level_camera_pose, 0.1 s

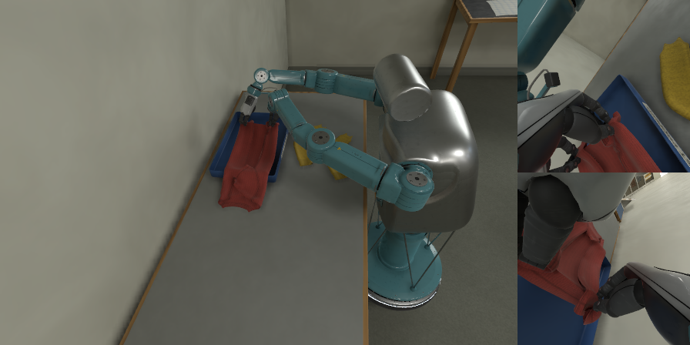R -164 835 1135, -34 93 16, -43 0 -90, 0, tips 15 40 125, 21 54 126, 4 47 125. L -37 836 1106, -28 96 0, -2 0 -100, 0, tips 18 -44 124, 23 -59 124, 5 -46 125. Base. Camera 962, -9 72 69, 99 12 0
R459709534466593516457500410000t500500500i500500500m500500500 L491709527472596500498500400000t500500500i500500500m500500500 B500500500

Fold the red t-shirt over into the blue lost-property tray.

R459709533466593516457500410000t505536481i498477488m501489493 L491709526472596500498500400000t502468482i497516493m500511494 B500501500
